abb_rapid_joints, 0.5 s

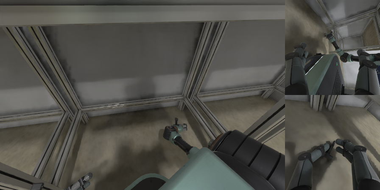R joints -10 24 79 -39 -70 161, 364 -609 33, 12 -86 -50, -82 -37 44, 16, tips 0 -17 145, 12 16 147, -12 16 147. L joints -23 25 136 91 -69 96, 316 63 316, 16 -96 -24, -30 -28 91, 126, tips 0 75 145, 12 -74 147, -12 -74 147. Torso joints 26. Base. Head -34 40. Camera 121 -48 798, 63 -43 -64, -56 -83 0
T_ROB_R: MoveAbsJ [-9.5,24.3,78.6,-39.0,-69.7,161.2], vmax, fine, tool0;
T_ROB_R: g_MoveTo 15.6;
T_ROB_R: Set_thumb [0.0,-16.8,145.3];
T_ROB_R: Set_index [11.5,16.0,146.8];
T_ROB_R: Set_middle [-11.5,15.9,146.6];
T_ROB_L: MoveAbsJ [-23.2,25.3,135.6,91.0,-69.1,96.4], vmax, fine, tool0;
T_ROB_L: g_MoveTo 126.1;
T_ROB_L: Set_thumb [0.0,75.1,145.5];
T_ROB_L: Set_index [11.5,-74.0,146.6];
T_ROB_L: Set_middle [-11.5,-74.0,146.6];
Set_torso [26.4];
Set_base [0.0,0.0,0.0];
Set_head [-34.4,40.1];

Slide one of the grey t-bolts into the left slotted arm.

T_ROB_R: MoveAbsJ [-8.9,23.7,76.3,-40.3,-68.1,161.2], vmax, fine, tool0;
T_ROB_R: g_MoveTo 15.8;
T_ROB_R: Set_thumb [0.0,-16.9,145.3];
T_ROB_R: Set_index [11.5,16.1,146.8];
T_ROB_R: Set_middle [-11.5,16.0,146.5];
T_ROB_L: Set_thumb [0.0,75.2,145.4];
T_ROB_L: Set_index [11.5,-74.1,146.5];
T_ROB_L: Set_middle [-11.5,-74.1,146.5];
Set_base [0.1,0.0,0.0];
